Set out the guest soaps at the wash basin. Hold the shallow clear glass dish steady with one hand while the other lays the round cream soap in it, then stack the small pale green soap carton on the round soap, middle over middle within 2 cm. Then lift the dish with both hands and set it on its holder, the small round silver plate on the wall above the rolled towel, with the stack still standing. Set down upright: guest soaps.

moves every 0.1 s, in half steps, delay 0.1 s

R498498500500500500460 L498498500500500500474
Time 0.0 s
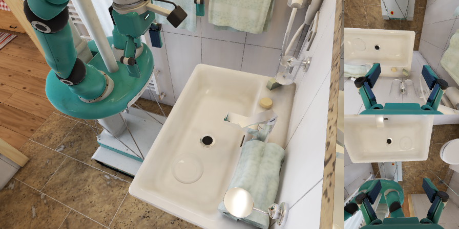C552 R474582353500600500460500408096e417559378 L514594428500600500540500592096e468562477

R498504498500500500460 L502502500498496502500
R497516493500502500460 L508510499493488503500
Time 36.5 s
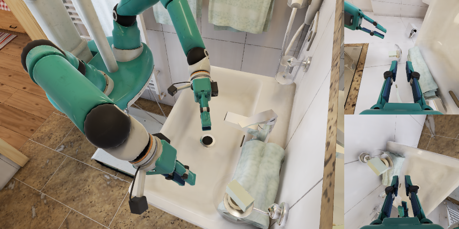C552 R491623299547588495413547516016e414575354 L507635343504524403501597524022e478583455

R493494503
hold
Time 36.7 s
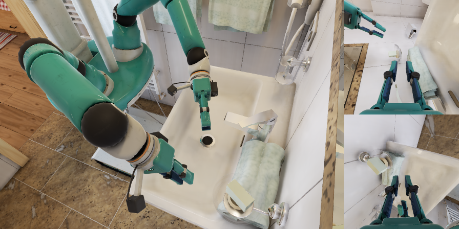C552 R490623299547588495413547516016e414574354 L507635343504524403501597524022e478583455

hold
hold
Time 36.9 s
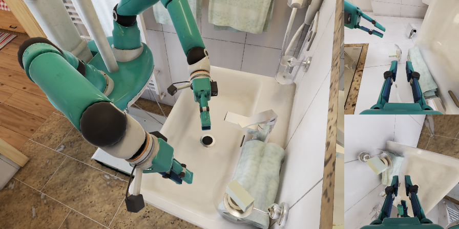C552 R490622299547588495413547516016e414574354 L507635343504524403501597524022e478583455

hold
R498496500
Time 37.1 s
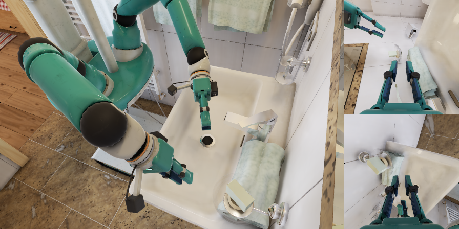C552 R490623299546588495413547516016e414574354 L507635343504524403501597524022e478583455

hold
hold
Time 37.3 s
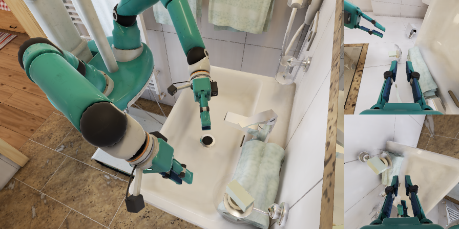C552 R490622299546588495413547516016e414574354 L507635343504524403501597524022e478583455

hold
hold
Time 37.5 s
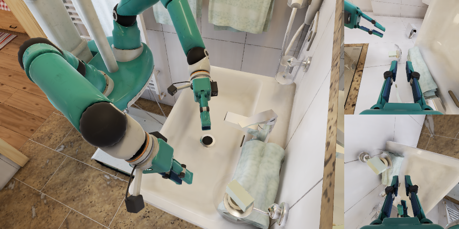C552 R490622299546588495413547516016e414574354 L507635343504524403501597524022e478583455

done
